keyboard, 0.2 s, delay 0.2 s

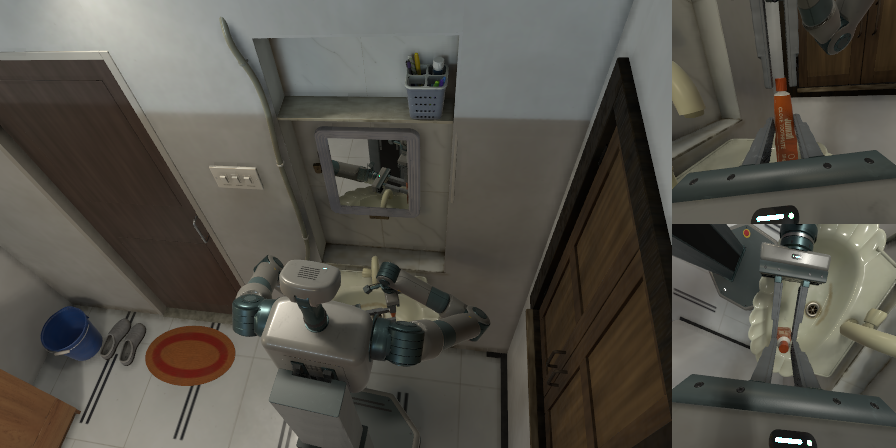R -32 1825 900, 0 100 1, -12 0 99, 26. L -37 1900 900, 99 0 13, 13 -6 -99, 35. Base. Camera 2827, -11 80 58, 99 14 0

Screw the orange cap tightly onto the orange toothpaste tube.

R> d1 q23 L> x4
